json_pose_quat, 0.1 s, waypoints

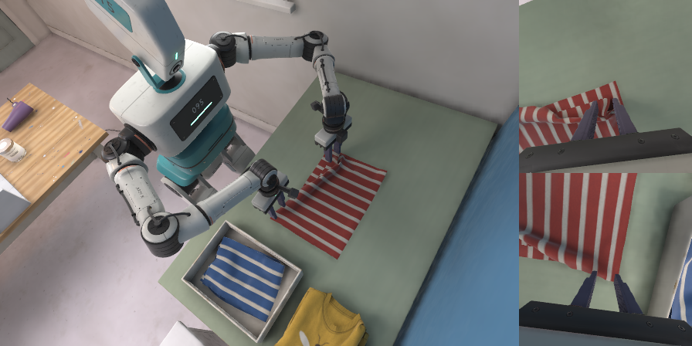R 419 -61 29, 1 0 -100, -1 -100 0, 41. L 475 217 40, 0 0 -100, 18 98 0, 35. Base. Camera 770 -321 1004, -43 30 -85, 80 57 -20
{"right": {"position": [0.419, -0.061, 0.029], "rotation": [0.000, 1.000, -0.005, 0.003], "gripper": 0.041}, "left": {"position": [0.475, 0.217, 0.040], "rotation": [0.002, -0.091, -0.996, 0.002], "gripper": 0.035}, "base": [0.000, 0.000, 0.000]}

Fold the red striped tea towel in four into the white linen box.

{"right": {"position": [0.419, -0.061, 0.024], "rotation": [-0.001, 1.000, -0.003, 0.006]}, "left": {"position": [0.477, 0.216, 0.033]}}
